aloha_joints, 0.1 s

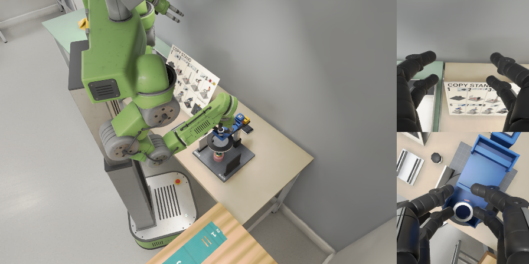R joints -13 -56 80 92 64 -129 100, 360 -55 267, 13 34 -93, 83 -55 -8, 21, tips 18 -19 146, 18 18 147, -18 21 147, -18 -20 147. L joints 82 -23 83 86 97 -143 116, 286 573 486, 66 31 -69, 42 -91 0, 71, tips 18 43 147, 18 -43 146, -18 -44 147, -18 43 146. Torso joints 807. Base. Camera 58 -767 1203, 16 60 -79, 97 -26 0
[1.435, -0.394, 1.445, 1.499, 1.689, -2.495, 2.025, 0.56, 0.018, 0.043, 0.147, 0.018, -0.043, 0.146, -0.018, -0.044, 0.147, -0.018, 0.043, 0.146, -0.225, -0.974, 1.399, 1.599, 1.125, -2.256, 1.747, 0.16, 0.018, -0.019, 0.146, 0.018, 0.018, 0.147, -0.018, 0.021, 0.147, -0.018, -0.020, 0.147, 0.807, 0.000, 0.000, 0.000]

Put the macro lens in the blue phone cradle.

[1.435, -0.394, 1.445, 1.499, 1.689, -2.496, 2.026, 0.57, 0.018, 0.044, 0.147, 0.018, -0.044, 0.146, -0.018, -0.044, 0.147, -0.018, 0.044, 0.146, -0.229, -0.969, 1.375, 1.611, 1.106, -2.235, 1.731, 0.16, 0.018, -0.019, 0.146, 0.018, 0.019, 0.147, -0.018, 0.007, 0.142, -0.018, -0.007, 0.143, 0.807, 0.000, 0.000, 0.000]
